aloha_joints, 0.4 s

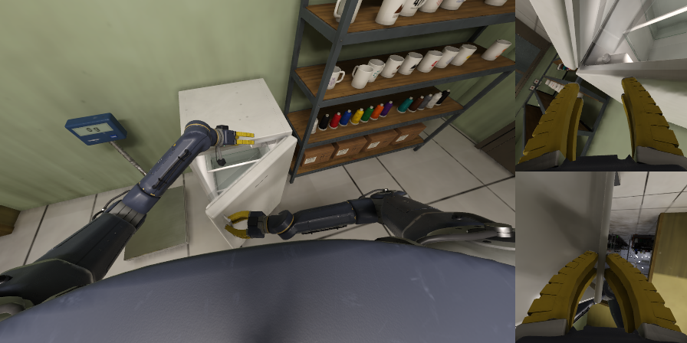R joints 30 35 -96 114 -16 -20 58, 304 79 754, 24 89 -38, -97 25 0, 9. L joints 36 21 -46 104 66 -71 53, 622 -28 908, 43 -66 -62, 46 75 -48, 68. Camera 89 -10 1471, 54 -8 -84, -14 -99 0
[0.632, 0.374, -0.807, 1.823, 1.151, -1.240, 0.932, 0.61, 0.527, 0.607, -1.669, 1.998, -0.287, -0.349, 1.011, 0.09]

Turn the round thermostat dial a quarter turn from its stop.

[0.732, 0.427, -0.787, 1.863, 1.284, -1.327, 0.994, 1.00, 0.496, 0.425, -1.550, 1.865, -0.241, -0.526, 1.103, 0.00]
